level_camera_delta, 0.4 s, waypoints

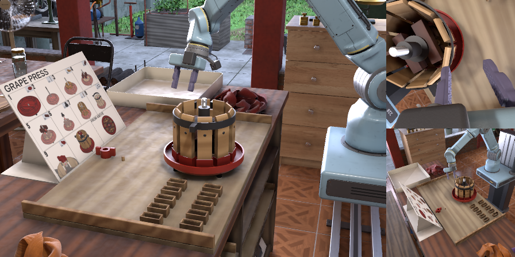R -11 400 1310, -22 91 -34, -84 0 54, 46. Base. Camera 621, 0 37 93, 100 0 0

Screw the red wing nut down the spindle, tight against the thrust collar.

R369549475510550491500
